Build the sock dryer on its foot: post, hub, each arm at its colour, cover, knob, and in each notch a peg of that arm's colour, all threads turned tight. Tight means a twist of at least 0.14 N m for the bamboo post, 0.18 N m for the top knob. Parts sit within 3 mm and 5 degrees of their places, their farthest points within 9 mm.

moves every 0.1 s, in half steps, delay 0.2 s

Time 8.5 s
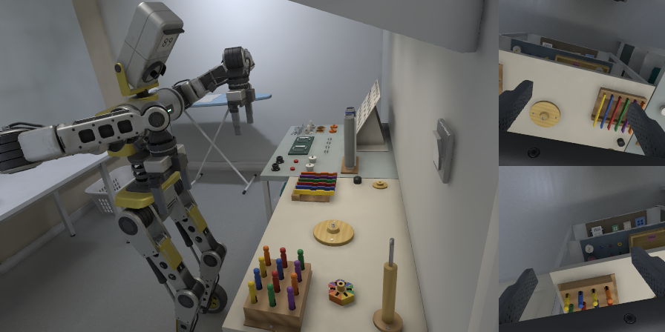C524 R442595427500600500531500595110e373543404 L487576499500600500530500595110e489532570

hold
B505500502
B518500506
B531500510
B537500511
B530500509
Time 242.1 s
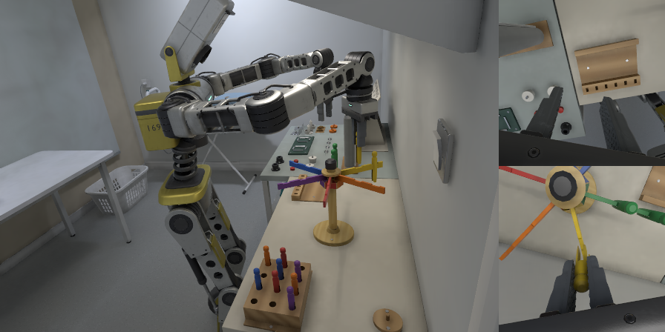C524 R567587461500600500481500598014e506546426 L561590543500600500432500427045e516544599

R500510500500500497500
R498522501499500493500
R497530500500500494500
R499536498
R500546500
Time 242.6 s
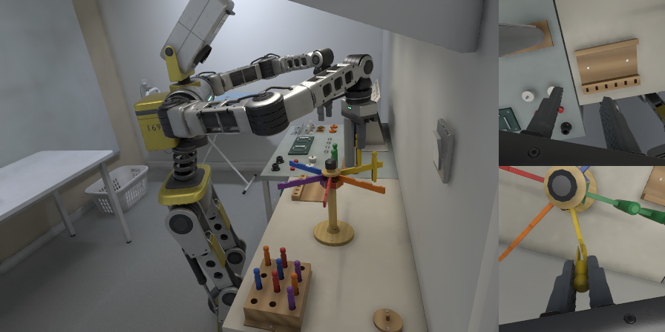C524 R567590461503600500481501598014e505548424 L561590543500600500432500427045e516544599

R500558500
R500560500
R500552500
R499542498
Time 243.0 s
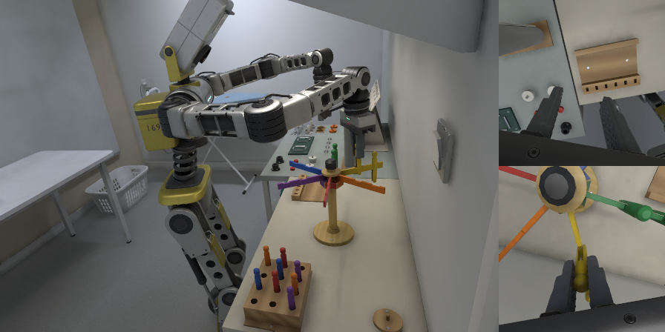C524 R567598461504600500481501598014e504552423 L561590543501600500432500427045e516544599

R497534500
R497524500
hold
hold
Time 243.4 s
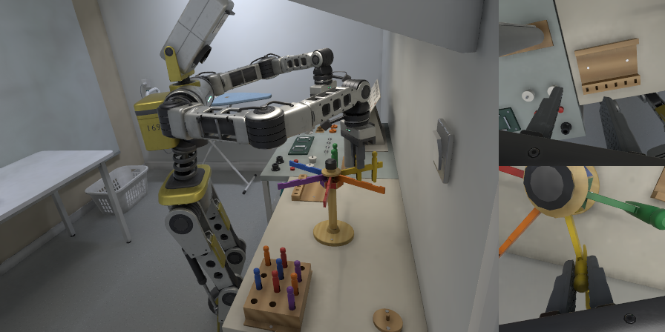C524 R567605461504600500481501598014e504554422 L561590543500600500432500427045e516544599

R499506498
R497500500500500503511
hold
hold
hold
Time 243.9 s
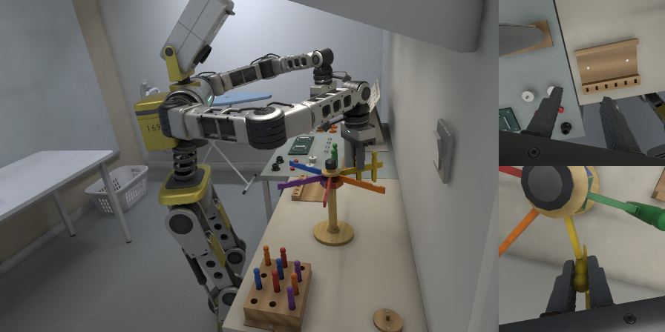C524 R567605461504600500481500598014e504554422 L561590543500600500432500427045e516544599

R500500500
hold
R500498500
hold
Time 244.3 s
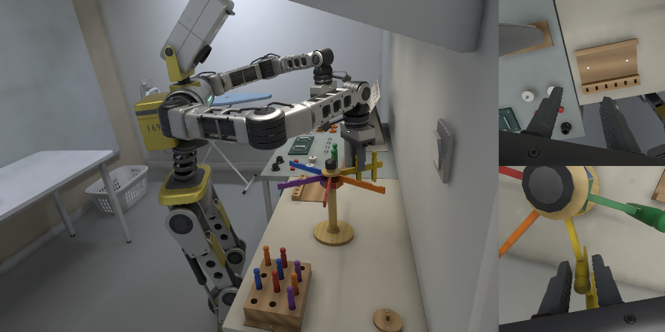C524 R567605461503600500481500598025e504554423 L561590543500600500432500427045e516544599

hold
hold
R500486500
R500472500
R501454502
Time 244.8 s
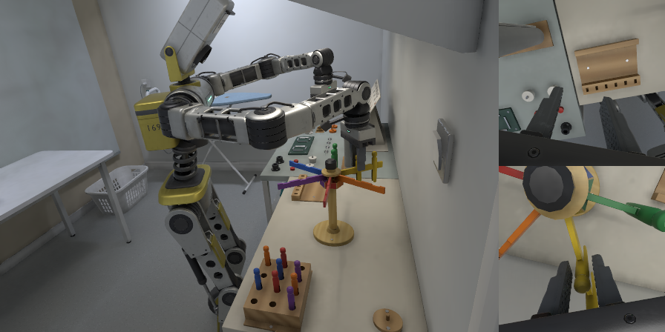C524 R567604461503600500481500598025e504554423 L561590543500600500432500427045e516544599

R500444500
R492452494
R480468483
R458478462500504500500
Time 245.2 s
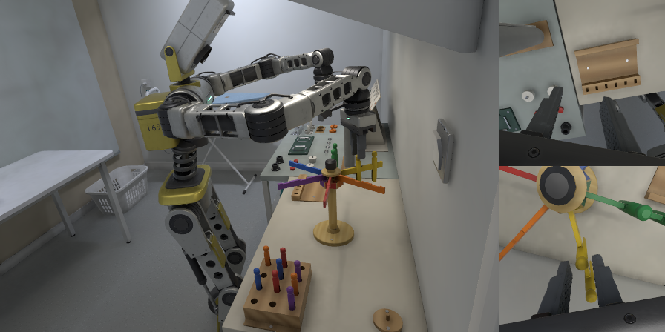C524 R566593461503600500481500598025e504549422 L561590543500600500432500427045e516544599

R437480443500506500500
R418486428500512500500
R410492421500518503500
R408502418500520503500
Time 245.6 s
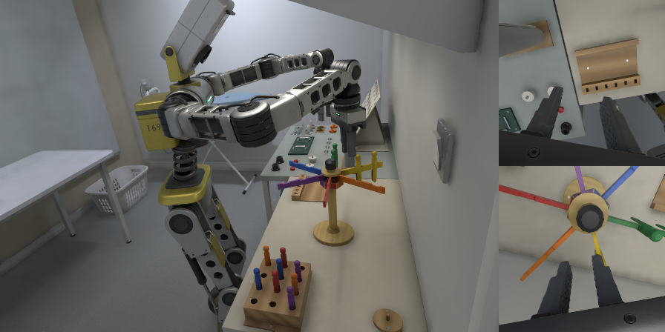C524 R553589450504600500486501599025e493549410 L561590543500600500432500427045e516544599

R408508418500520503500
R406514420500522503500
R407522421500522503500
R410532421501520502500
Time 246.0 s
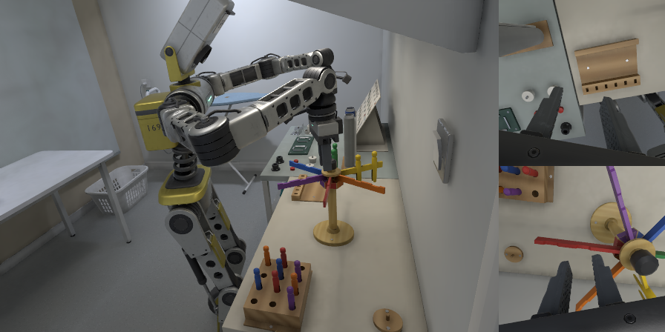C524 R533590432503600499501501600025e471551396 L561590543500600500432500427045e516544599

R413540424503520503500
R418554428501520504500
R423566434500520503500
R434582443498520501500e418500501
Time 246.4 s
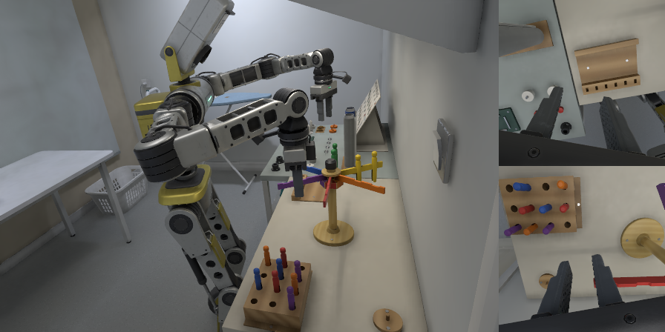C524 R514599416501600500517500599025e446552391 L561590543500600500432500427045e516544599

R447594453500518500500e440502503
R466598469501512502500
R480590483501508502500
R491566492
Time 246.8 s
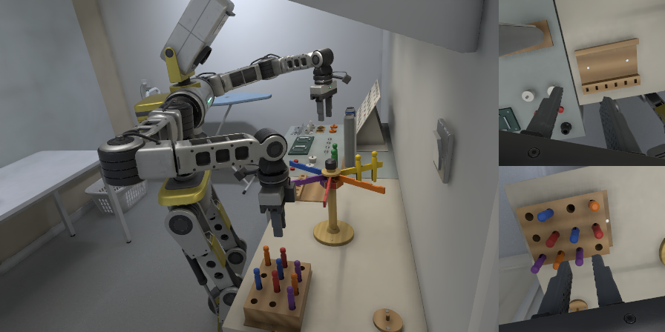C524 R503618405500600500529500596025e433552391 L561590543500600500432500427045e516544599

R497540497
R500518500
hold
hold
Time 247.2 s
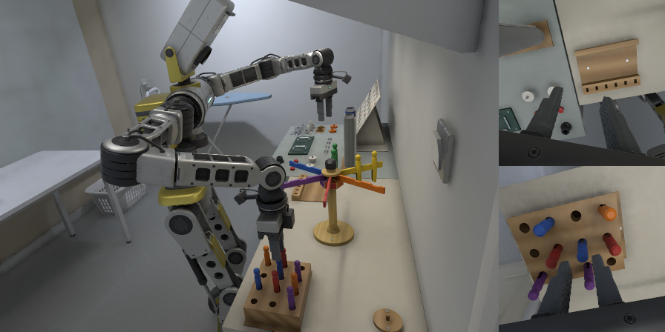C524 R501629404500600500531500595025e434552391 L561590543500600500432500427045e516544599

R501512502
R501528502499500498500
R498544501
R500552500
